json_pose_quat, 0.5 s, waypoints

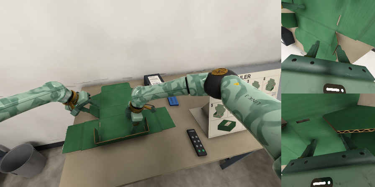R 497 -52 17, 0 26 -97, -100 -2 0, 80. L 600 134 81, 22 -45 -87, 0 89 -46, 55. Base. Camera 142 -19 568, 71 -17 -68, -24 -97 0
{"right": {"position": [0.497, -0.052, 0.017], "rotation": [0.091, -0.708, 0.695, 0.092], "gripper": 0.080}, "left": {"position": [0.600, 0.134, 0.081], "rotation": [0.107, -0.027, 0.965, -0.236], "gripper": 0.055}, "base": [0.000, 0.000, 0.000]}

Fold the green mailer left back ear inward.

{"right": {"position": [0.496, -0.052, 0.007], "rotation": [0.092, -0.709, 0.693, 0.092]}, "left": {"position": [0.603, 0.085, 0.064], "rotation": [0.107, -0.009, 0.993, -0.042], "gripper": 0.046}}
